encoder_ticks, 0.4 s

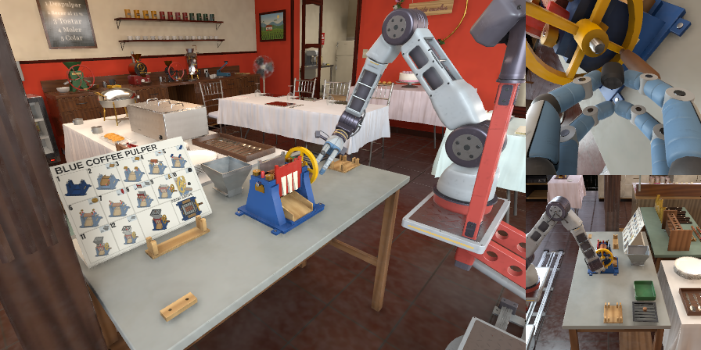R joints 7 34 123 69 59 -10, 749 150 119, 1 81 -59, 60 -48 -64, 18, tips 19 -17 147, 18 17 146, -18 8 144, -18 -6 143. Torso joints 369. Base. Camera 108 1061 550, 67 -64 -38, -70 -71 -3
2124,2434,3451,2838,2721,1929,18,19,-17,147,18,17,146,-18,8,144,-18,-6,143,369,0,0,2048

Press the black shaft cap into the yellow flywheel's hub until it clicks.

2171,2497,3388,2833,2826,1501,4,19,-13,146,19,13,145,-18,12,146,-18,-10,145,369,0,0,2048
